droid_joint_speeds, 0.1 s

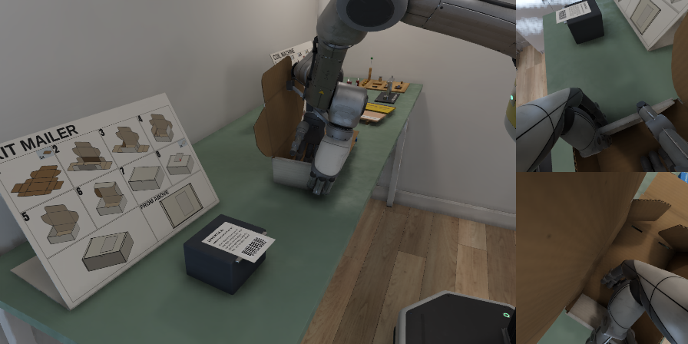R joints 101 31 -116 84 -70 39 -18, 628 52 846, 21 74 -64, -3 -65 -76, 98, tips 9 -7 133, 25 107 136, 6 107 135, -11 107 132. L joints 104 40 -122 103 -93 49 -2, 558 98 814, 22 -50 -84, -3 -86 50, 10, tips 16 -35 134, 24 -60 134, 7 -62 134, -11 -64 132. Torso joints 660. Base. Camera 405 978 1282, 30 -84 -45, -94 -33 0

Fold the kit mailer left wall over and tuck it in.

[0.11, -0.19, -0.11, -0.11, 0.06, 0.32, 0.18, 0.00, 0.000, 0.000, 0.000, 0.000, 0.000, 0.000, 0.000, 0.000, 0.000, 0.000, 0.000, 0.000, 0.00, 0.00, 0.00, 0.00, 0.01, 0.00, 0.00, 1.00, 0.000, 0.000, 0.000, 0.000, 0.000, 0.000, 0.000, 0.000, 0.000, 0.000, 0.000, 0.000, -0.001, 0.000, 0.000, 0.00]
